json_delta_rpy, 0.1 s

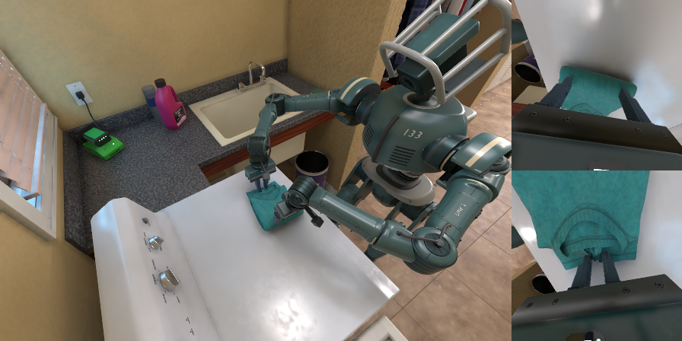R 487 -212 957, 1 7 -100, 100 -1 1, 21. L 490 -30 993, 0 -30 -95, 100 0 0, 86. Base. Camera 761 340 1686, -29 -64 -71, -87 48 -8

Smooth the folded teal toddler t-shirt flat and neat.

{"right": {"position": {"x": 0.0, "y": 0.0, "z": -0.5}, "grip": 0.25}}
